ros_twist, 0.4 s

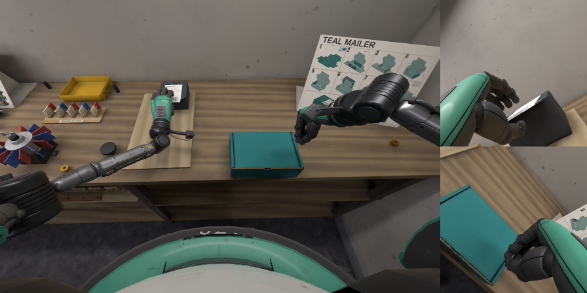R 373 -239 1036, -14 -2 -99, 97 18 -14, 0, tips 15 41 123, 21 51 126, 5 50 124, -12 51 121, -28 87 109. L 642 186 951, 87 2 -50, -50 -2 -87, 31, tips 15 -24 124, 21 -70 125, 4 -70 125, -13 -71 122, -27 -72 109. Base. Head -1 55. Camera 79 -2 1437, 57 -1 -82, -2 -100 0

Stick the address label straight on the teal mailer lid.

right_twist: {linear: {x: 0.000, y: 0.000, z: 0.000}, angular: {x: 0.00, y: 0.00, z: 0.00}}
right_gripper: {position: 0.000}
right_thumb: {thumb_x: 0.000, thumb_y: 0.000, thumb_z: 0.000}
right_index: {index_x: 0.000, index_y: 0.000, index_z: 0.000}
right_middle: {middle_x: 0.000, middle_y: 0.000, middle_z: 0.000}
right_ring: {ring_x: 0.000, ring_y: 0.000, ring_z: 0.000}
right_little: {little_x: 0.000, little_y: 0.000, little_z: 0.000}
left_twist: {linear: {x: -0.001, y: 0.001, z: 0.001}, angular: {x: 0.00, y: 0.00, z: 0.00}}
left_gripper: {position: 0.020}
left_thumb: {thumb_x: 0.000, thumb_y: -0.017, thumb_z: 0.000}
left_index: {index_x: 0.000, index_y: 0.010, index_z: 0.000}
left_middle: {middle_x: 0.000, middle_y: 0.011, middle_z: 0.000}
left_ring: {ring_x: 0.000, ring_y: 0.016, ring_z: 0.000}
left_little: {little_x: 0.000, little_y: 0.017, little_z: 0.000}
cmd_vel: {linear: {x: 0.000, y: 0.000}, angular: {z: 0.000}}
head: {pan: 0.00, tilt: 0.00}
